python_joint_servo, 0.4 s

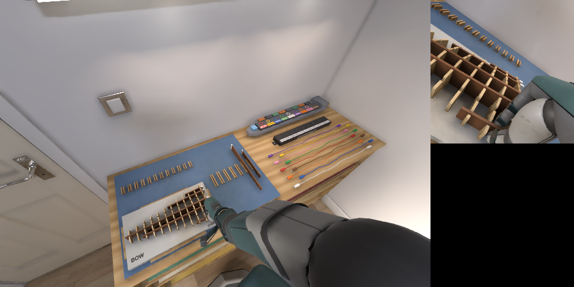R joints -80 21 141 -22 12, 110 425 872, -11 7 -99, 32 95 3, 0, tips 15 36 125, 17 53 126, 7 44 65. Torso joints 613. Base. Head 52 49. Camera -11 235 1562, 41 52 -75, 78 -62 0
arm.servo_j([-1.404, 0.371, 2.458, -0.376, 0.206])
arm.gripper.move(0.000)
arm.move_thumb(0.015, 0.036, 0.125)
arm.move_index(0.017, 0.053, 0.126)
arm.move_middle(0.007, 0.044, 0.065)
torso.move(0.613)
base.move(0.000, 0.000, 0.000)
head.move(0.900, 0.849)

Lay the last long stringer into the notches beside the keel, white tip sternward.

arm.servo_j([-1.401, 0.272, 2.461, -0.280, 0.204])
arm.gripper.move(0.006)
arm.move_thumb(0.015, 0.032, 0.125)
arm.move_index(0.016, 0.062, 0.126)
arm.move_middle(0.007, 0.043, 0.073)
